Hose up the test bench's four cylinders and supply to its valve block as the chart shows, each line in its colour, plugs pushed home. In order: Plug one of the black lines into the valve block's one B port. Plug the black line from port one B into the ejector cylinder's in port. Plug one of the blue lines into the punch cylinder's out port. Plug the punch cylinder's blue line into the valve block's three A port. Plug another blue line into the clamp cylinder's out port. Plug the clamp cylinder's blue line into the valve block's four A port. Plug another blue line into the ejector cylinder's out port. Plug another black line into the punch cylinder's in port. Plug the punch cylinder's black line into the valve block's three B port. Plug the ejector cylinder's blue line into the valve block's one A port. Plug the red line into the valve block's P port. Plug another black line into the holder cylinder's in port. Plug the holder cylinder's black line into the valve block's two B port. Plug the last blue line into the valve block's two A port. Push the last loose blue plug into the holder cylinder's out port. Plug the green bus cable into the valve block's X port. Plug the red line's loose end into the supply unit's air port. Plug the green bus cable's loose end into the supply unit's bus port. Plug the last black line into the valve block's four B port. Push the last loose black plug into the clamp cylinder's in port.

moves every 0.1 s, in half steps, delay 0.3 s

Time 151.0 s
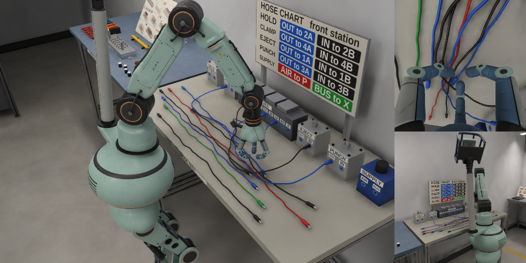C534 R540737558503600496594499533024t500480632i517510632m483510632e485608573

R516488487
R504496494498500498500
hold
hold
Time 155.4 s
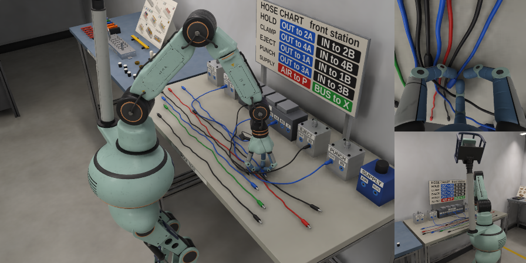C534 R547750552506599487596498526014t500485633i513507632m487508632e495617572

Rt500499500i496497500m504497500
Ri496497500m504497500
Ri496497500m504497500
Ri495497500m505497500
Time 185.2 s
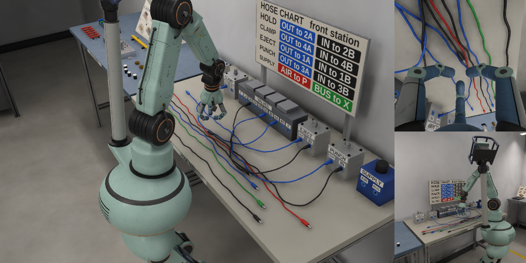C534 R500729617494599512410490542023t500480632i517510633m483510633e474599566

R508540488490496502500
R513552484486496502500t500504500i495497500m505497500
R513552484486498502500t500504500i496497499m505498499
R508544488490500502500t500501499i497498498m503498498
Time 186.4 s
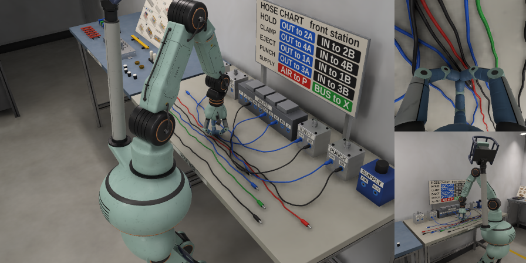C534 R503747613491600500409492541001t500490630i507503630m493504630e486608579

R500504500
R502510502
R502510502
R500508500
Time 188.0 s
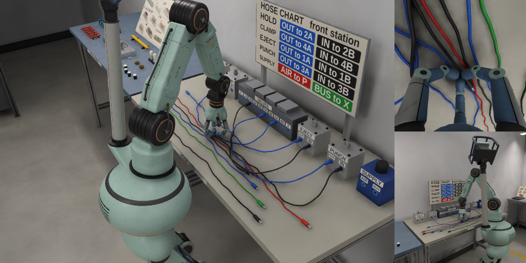C534 R503749613491600500409492541006t500489632i510506633m490505633e487609580

R504502502515500479500
R506502502515500479500
R504504502511500484500i501499501
R500502502508500490500
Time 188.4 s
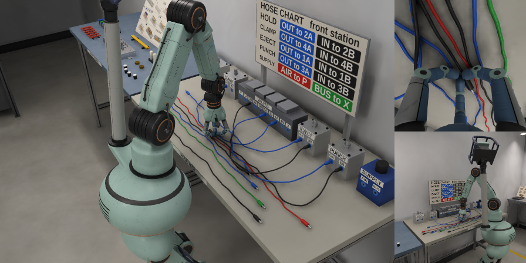C534 R504749614503600506408500540007t500489632i510507632m490505633e485608580

R500502504506500494500m500501500
hold
hold
Rm500502501
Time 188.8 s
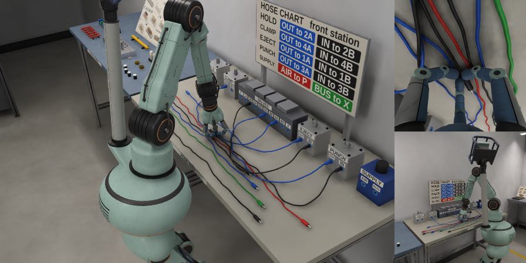C534 R505749614513598513409506540006t500488633i509506632m490505632e483607579

Rt500501500m501502501
R504500502t500505500i497499502m504499501
R502498500i497499501m505499500
Rt500505500i501501501m505498500
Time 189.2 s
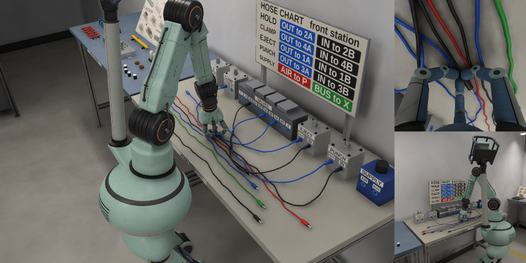C534 R505749614513598514409506540006t500488633i509505631m490504632e483607579

Rt500505500m506498500
R502500502t500506499
Rt500506499m506497499
Rt500503498i498499499m504498497
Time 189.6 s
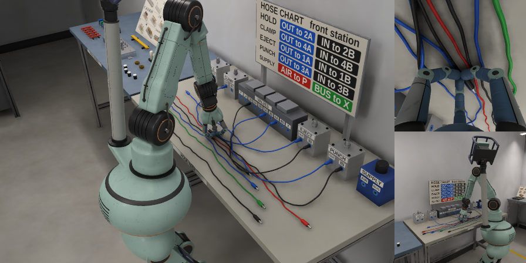C534 R505749614513598514409506540001t500492633i509505632m493503633e483606579

Rt500505496i495497497m507496494
R502488502t500507494i492495495m510494491
R504466502m511494492
R502454500t500507495
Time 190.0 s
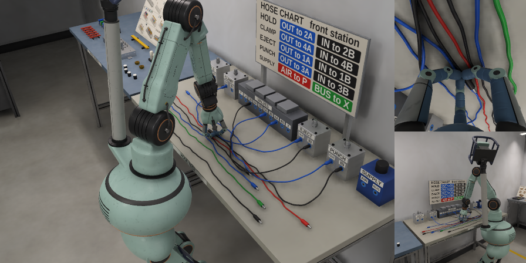C534 R505749614513598514409506540000t500494634i509506632m494503635e483606578

R500454500
R500468502
R500488502m510494492
hold
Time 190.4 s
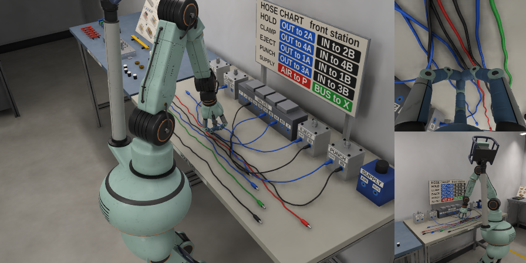C534 R505742614513598514409507540000t500495633i507505632m494504634e479603573

hold
R500500502500502500500t500505496i496497497m507495494
R493500520498508502500t500502497i498498498m505497495
R485500539498514504500t500494498i503501499m497501497
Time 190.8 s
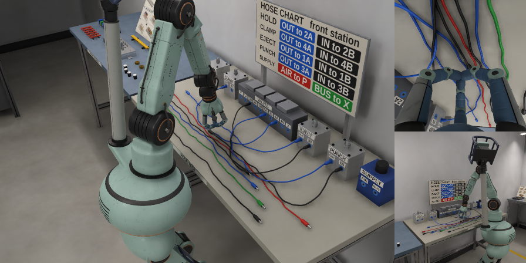C534 R505739615513598514409507540000t500495633i507505632m495504634e476601570

R474500561498522506500t500487500i508505501m490506499
R469500573498528508500t500486500i509505502m488507500
R469502579498530510500
R469502579500530510500t500496500m496503500
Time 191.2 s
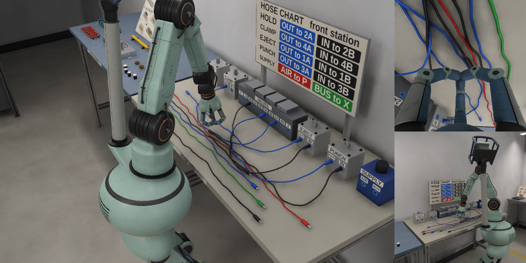C534 R503739621512599512412505548002t500491632i509505631m493504632e476602573

R467500579500530508500m499501500
R467500579500530508500
R467502579502530510500t500501500m500499500
R471502575502528510500
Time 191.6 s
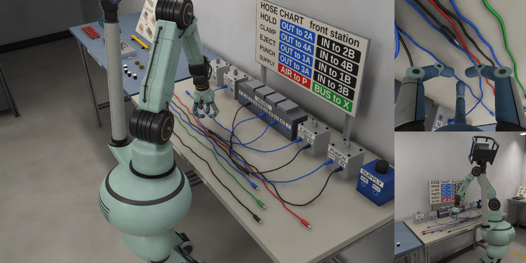C534 R495739638508599508425501566024t500479633i517509633m483511633e475606583

R476500559502522508500
R482500543502516506500
R491500522
hold
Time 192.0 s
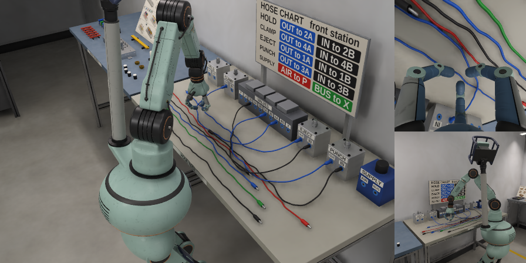C534 R488739655503600506442497581024t500480633i517509633m483510633e474611593

R500500500
hold
R500502500
R500518500500502500500
R502534500
R502536500
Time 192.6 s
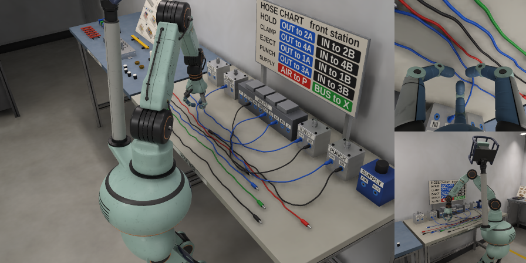C534 R486739659501600507446495584024t500480633i517509633m483510633e474613596

R500532500
R500528500
R500528500
R500516500
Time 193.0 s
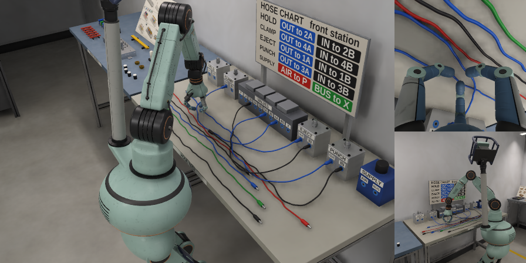C534 R486744659501600507447495584024t500480633i517509633m483510633e475616599

R500506500
hold
Ri500501500
R500500500t500505500i495498500m504497500
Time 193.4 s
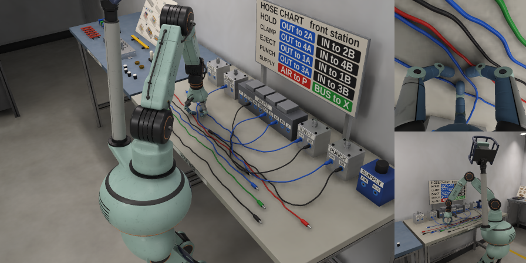C534 R486750659501600507447495584024t500480633i517509633m483510633e475619602

hold
R500500500502498500500t500505500i495497500m505497500
Rt500504500i495497500m505498500
R500502500t500504500i495497500m505498500
Rt500504500i495497500m505497500
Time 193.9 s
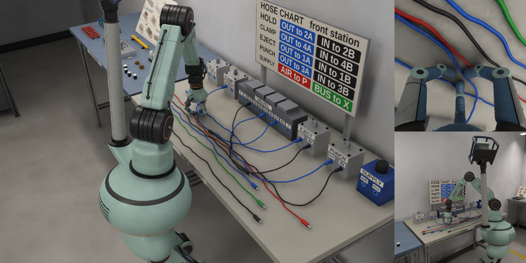C534 R486750659501600507447495584016t500484633i513508633m486508633e475619602

Rt500505500i495497499m505497500
Rt500505500i495497500m505497500
Rt500505500i497498499m505497499
R496498508t500506499i499499498m501499498
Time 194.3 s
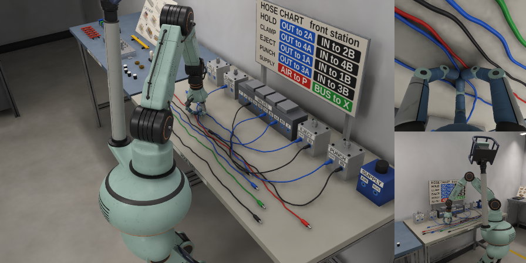C534 R486750659501600508446494584005t500489633i508505633m491505633e476619602

R489492518t500503497i495497496m505497496
R487492524t500505496i492495494m508495494
R485494523t500506495i490493493m509495494
R485498525
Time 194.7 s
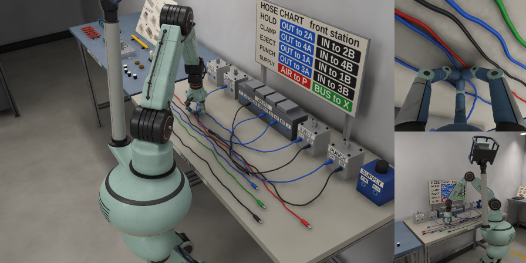C534 R486749660501600508446494584002t500493634i508506634m492505634e475619602

R485500525
R483500527
R483500527t500506495
R485502527
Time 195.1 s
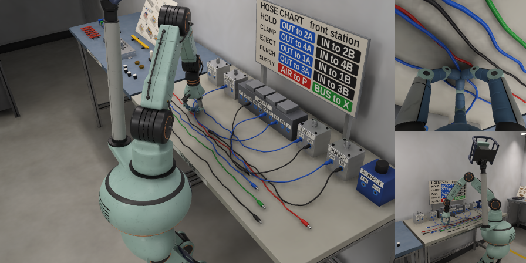C534 R482748666501600508446494584001t500492634i508505634m493504634e473620604

R485502527
R483502525
R483500525
R485500527
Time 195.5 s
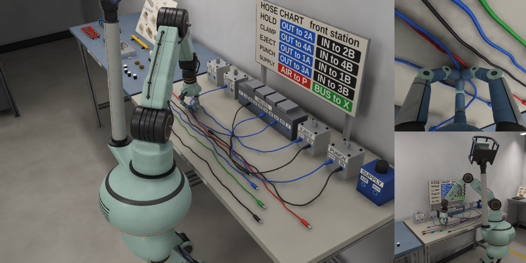C534 R479748671501600507446494584001t500492634i508505634m493504634e471623607

R485502525
R491502516
R498500504
hold
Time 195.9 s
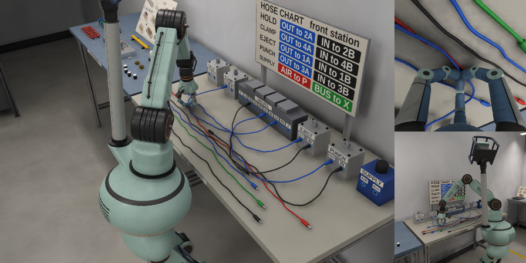C534 R475748677501600508446494584001t500492634i508505634m493504634e469625610

hold
Ri491494493
R500500500498502500500t500502497i495497495m504498496
Rt500494498i503501497m496503498
R500496500t500489499i509505499m491506499
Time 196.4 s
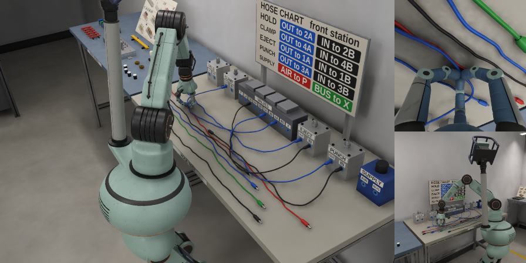C534 R474748678501600508446494584001t500492634i508505634m493504634e469626611

R502472496t500489500i510506500m490507500
R507450484500498500500i507504501
R520448453502488500500t500498500
R533462423502476500500
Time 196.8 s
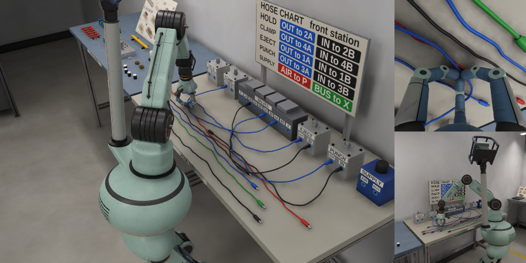C534 R474748678501600507447495584009t500486632i510506632m490506632e469626611

R539474407502472500500
R541480401502472500500
R539482401502472502500
R539482401502472502500
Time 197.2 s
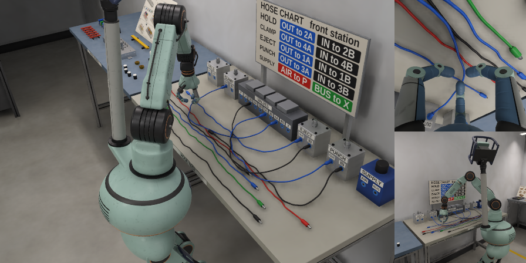C534 R478738669501600508439494579024t500480633i517510633m483510632e470616601

R541482401502474500500
R541482401502472500500
R541482403500472502500
R539484407500474502500
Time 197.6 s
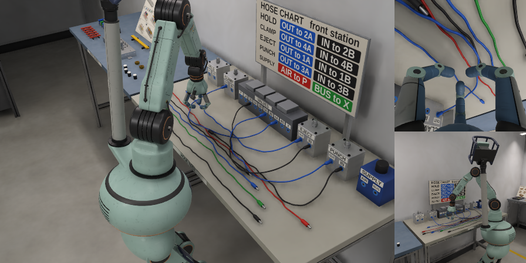C534 R488734647498599511424491564024t500480633i517510633m482510632e474607585

R533488425500478502500
R524490445500484500500
R513494470
R504498492498498500500
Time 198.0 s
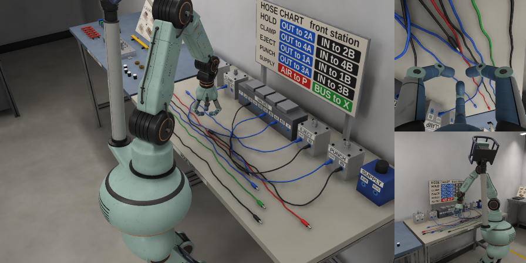C534 R497730626495599513412489547024t500480633i517510633m482510632e475600570

hold
hold
hold
R504520494498500498500t500506500i495497500m504498500
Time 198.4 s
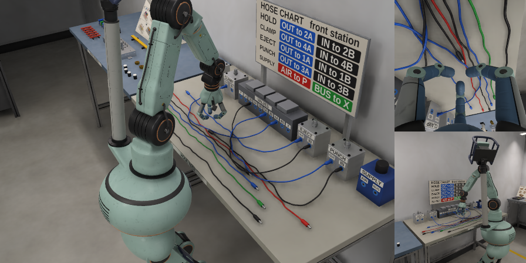C534 R500729618493599513409489540024t500480633i517510633m482510632e474599566

R508540488494502498500
R513552484492502498500t500505500i495497500m504498500
R513554482492502498500t500503500m504497500
R508546486494502498500t500501499i497499498m502498499
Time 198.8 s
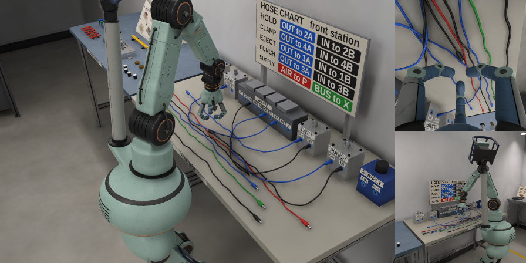C534 R500731618494599511409490540022t500481633i517509633m483510632e475599567

R504534494t500501500i499500500m502499500
R502530496t500501499i497498498m502499498
R502526498500500498500t500499500i501500500m500500501
R500516500t500500501i500500501m500500501
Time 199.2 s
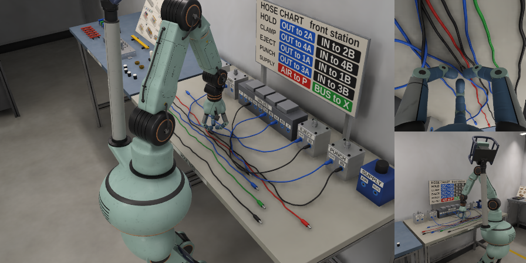C534 R503742614495600506410493542011t500487632i511507633m488507632e482604574

R500504500t500500501i501501501m500500501
hold
hold
hold
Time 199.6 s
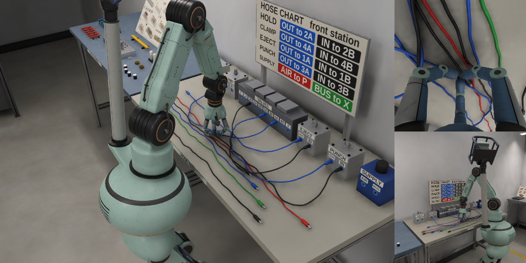C534 R503747614496600506410494542009t500487632i510506632m488507632e485607578

R500502502
R502506502
R502508500500502500500
R500508500
R500508500
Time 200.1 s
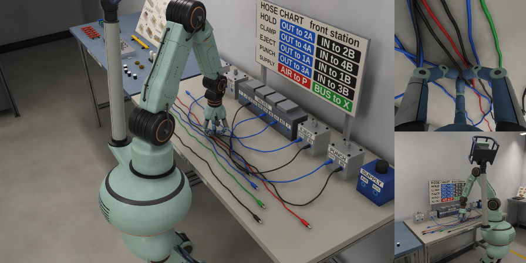C534 R503747614496600506410494542010t500487633i511507633m489507633e485607578

R500508500
R500508500
R500506500
R500500500
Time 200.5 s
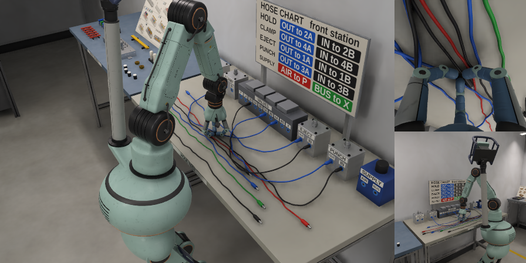C534 R504749614496600506410494543010t500487633i511507633m489507633e486608579

hold
hold
hold
Rm501500500
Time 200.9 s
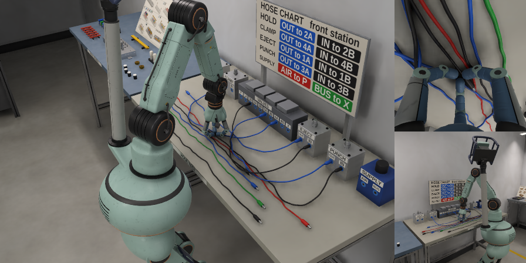C534 R504750614496600506410494543010t500487633i511506632m489506632e486608580

hold
Ri501500501
hold
hold
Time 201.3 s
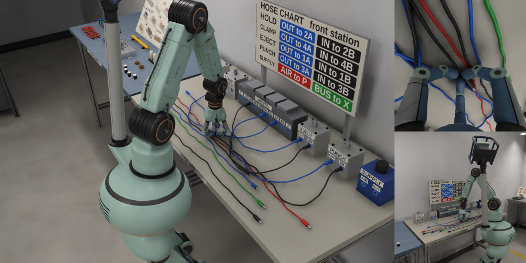C534 R504750614496600506410494543009t500487633i511507632m489506632e486608580

Rm500500501
Rt500505500i496497501m504498501
Ri496497500m504497500
Rt500505500i495497500m505497500
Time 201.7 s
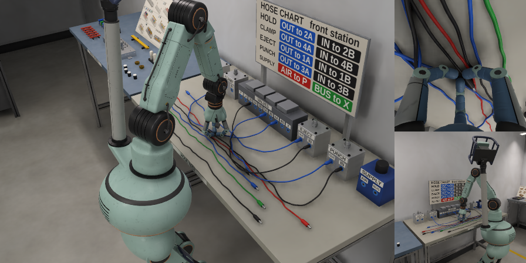C534 R504750614496600506410494543009t500487633i511506632m489506632e486608580

Rt500505499i494497499m505497499
Rt500506500i499499499m505498500
Rt500501499m505498499
Rm506498499
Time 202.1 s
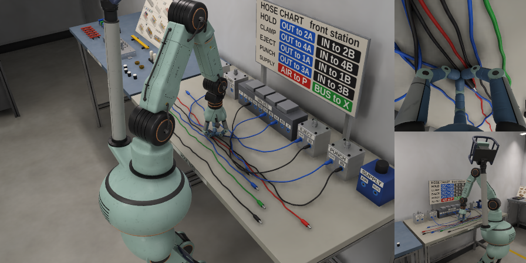C534 R504749614496600506410494543002t500491634i509506634m493503633e486608580

Rt500503498i496496497m503499498
Rt500507497i493495496m505498496
Rt500509495i491494494m508497494
Ri491494493m509496493
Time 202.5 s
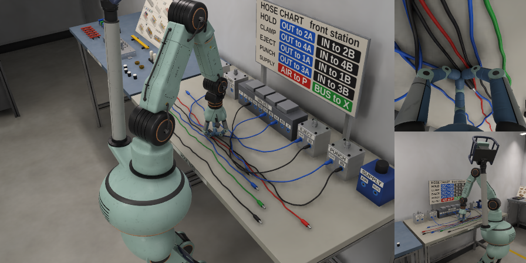C534 R504749614496600506410494543001t500491634i509506634m495502633e486608580

R502504502
Ri491493493
R502504502
hold
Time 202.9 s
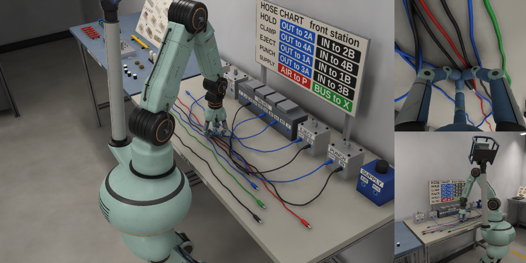C534 R504749614496600506410494543000t500493634i508506634m494502633e486608580

hold
hold
hold
R502500500
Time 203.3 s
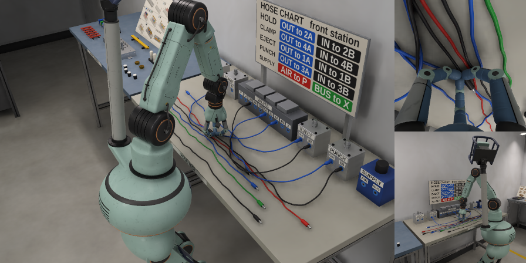C534 R504749614496600506410494543000t500493634i508507634m494502633e486608580

R506484494
R508466488
R506454488t500507495i492494494m508497494
R502456494t500505496i494495495m506498496
R502472500t500505497i495495496m505498497
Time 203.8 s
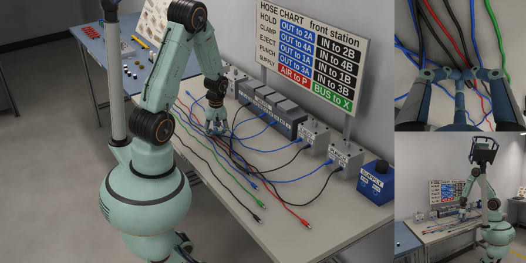C534 R505748614496600506410494543000t500493634i508507634m494502633e486608578

hold
hold
hold
hold
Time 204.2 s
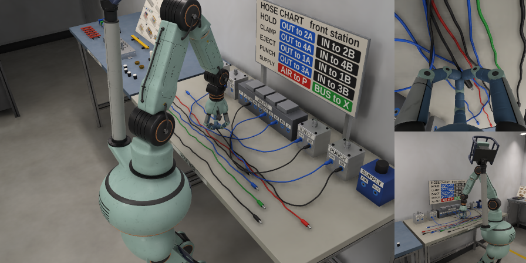C534 R505739612496600506410494543000t500493634i508506634m494502633e481603572

hold
R499510522502502502500
R498518544506506504500
R500522552508508502500
R500524548508508502500
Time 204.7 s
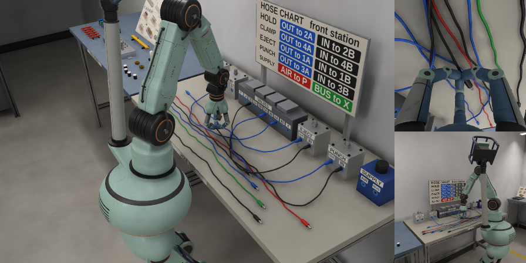C534 R506740613496600506410494543000t500493634i508506634m494502633e481603572

R501524536506504502500
R501524524504502500500
R501524516
R502522510
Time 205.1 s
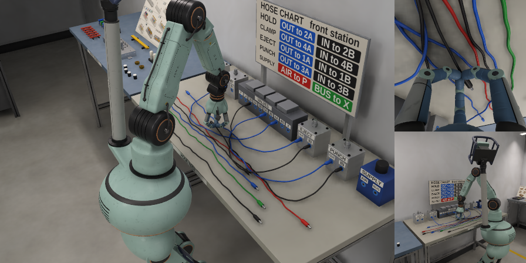C534 R505745624494599511413489548000t500493634i508506634m494502633e485607579

R500512506
R500504502
Rt500505496m506498496
Rt500506496i494495495
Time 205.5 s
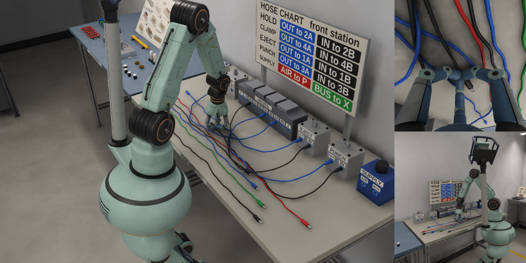C534 R506750627494599512413489548000t500493634i508507634m494502633e487611584

Ri493494495m507497495
Rt500503497i496496496m504499497
R502504502t500498498i500498497m498502498
Rt500494499i503500499m495504500
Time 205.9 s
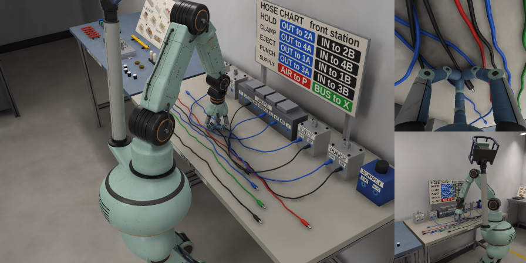C534 R506750627494599513413489548000t500493634i508507634m494502633e488611584

R502504500t500494500i503500500m494505501
Rt500495500i503500500m495505501
R500502500t500498500i503500500m496504501
Rm497504501
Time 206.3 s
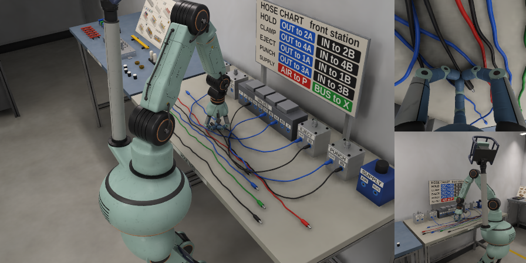C534 R506750627494599513413489548005t500489632i510507632m491504632e488612584

Ri503500501
Rm501500500
Rm502498500
Ri502499502
